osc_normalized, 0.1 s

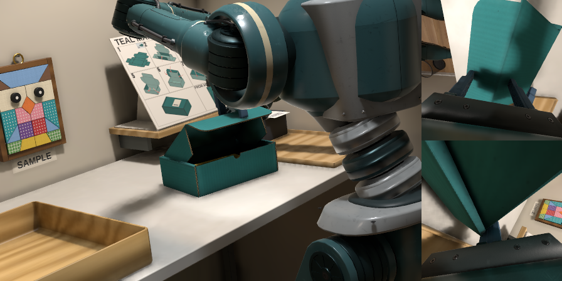R 633 -27 836, 22 74 -64, -9 67 74, 0. L 464 17 952, -11 -2 -99, 99 12 -11, 75. Base. Camera -955 792 1273, 87 -43 -23, -47 -88 -12

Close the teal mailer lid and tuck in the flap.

[0.000, 0.000, 0.000, 0.000, 0.000, 0.000, 0.99, 0.003, 0.002, -0.020, 0.010, -0.057, -0.005, -0.37, 0.000, 0.000, 0.000]
